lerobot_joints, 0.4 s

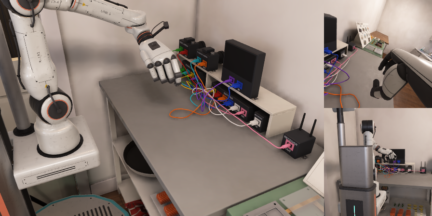R joints -16 -8 122 -82 94 102, 502 -88 1039, 24 -24 -94, -5 -97 23, 23, tips 24 35 155, 24 97 157, 9 62 106, -14 57 94, -31 56 84. Torso joints 436. Base. Camera 55 -946 1504, 36 78 -51, 91 -42 -1
{"j1.pos": -15.6, "j2.pos": -7.7, "j3.pos": 122.1, "j4.pos": -81.8, "j5.pos": 93.8, "j6.pos": 101.9, "grip.pos": 17, "thumb_x.pos": 23.8, "thumb_y.pos": 35.3, "thumb_z.pos": 154.9, "index_x.pos": 23.6, "index_y.pos": 97.4, "index_z.pos": 156.7, "middle_x.pos": 9.0, "middle_y.pos": 61.6, "middle_z.pos": 105.5, "ring_x.pos": -13.9, "ring_y.pos": 57.1, "ring_z.pos": 93.9, "little_x.pos": -30.6, "little_y.pos": 55.6, "little_z.pos": 84.2, "t1.pos": 436.5, "forward.pos": 0.0, "left.pos": 0.0, "turn_left.pos": 0.0}

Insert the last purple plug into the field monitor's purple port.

{"done": true}
